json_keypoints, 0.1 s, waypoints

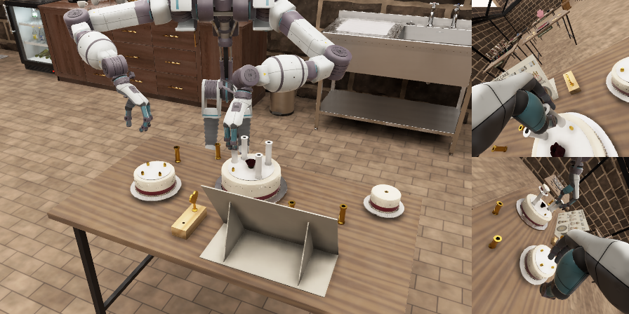R 574 -337 997, 24 -13 -96, 50 87 1, 62, tips 21 17 153, 30 98 154, 6 99 155. L 723 68 994, -1 1 -100, -98 22 1, 13, tips 22 -41 153, 30 -74 155, 6 -74 154. Base. Camera 2110 132 1750, -86 -3 -51, -3 100 -1
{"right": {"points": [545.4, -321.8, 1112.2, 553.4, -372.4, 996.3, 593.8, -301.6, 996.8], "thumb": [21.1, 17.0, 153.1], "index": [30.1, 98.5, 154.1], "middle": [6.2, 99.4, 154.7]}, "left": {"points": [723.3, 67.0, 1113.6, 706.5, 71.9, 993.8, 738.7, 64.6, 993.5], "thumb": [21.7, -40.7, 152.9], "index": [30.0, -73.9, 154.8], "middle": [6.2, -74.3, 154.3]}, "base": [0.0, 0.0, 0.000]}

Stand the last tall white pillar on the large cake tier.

{"right": {"points": [544.3, -320.2, 1112.2, 552.4, -371.2, 996.4, 593.4, -300.5, 997.0], "thumb": [20.9, 17.2, 153.1], "index": [30.1, 98.7, 154.1]}, "left": {"points": [721.9, 68.7, 1093.7, 711.9, 71.6, 973.7, 731.8, 67.1, 973.7], "thumb": [22.5, -51.0, 150.9], "index": [29.8, -66.5, 151.8], "middle": [6.0, -70.5, 152.7]}, "base": [0.0, 0.7, 0.000]}
